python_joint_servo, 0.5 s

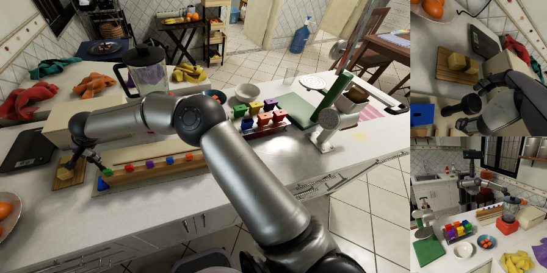R joints 114 -14 59 65 -65 -35 22, 509 260 102, -1 0 -100, 62 78 0, 50, tips 13 8 105, 20 70 105, 6 70 105, -9 34 56. Torso joints 805. Base. Head -16 50. Camera 125 -21 563, 61 -18 -77, -28 -96 0
arm.servo_j([1.985, -0.236, 1.023, 1.137, -1.128, -0.602, 0.386])
arm.gripper.move(0.050)
arm.move_thumb(0.013, 0.008, 0.105)
arm.move_index(0.020, 0.070, 0.105)
arm.move_middle(0.006, 0.070, 0.105)
arm.move_ring(-0.009, 0.034, 0.056)
torso.move(0.805)
base.move(0.000, 0.000, 0.000)
head.move(-0.283, 0.880)

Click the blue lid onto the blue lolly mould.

arm.servo_j([1.986, -0.235, 1.022, 1.139, -1.129, -0.601, 0.387])
arm.gripper.move(0.037)
arm.move_thumb(0.013, 0.014, 0.105)
arm.move_index(0.020, 0.063, 0.105)
arm.move_middle(0.006, 0.063, 0.105)
arm.move_ring(-0.009, 0.034, 0.055)
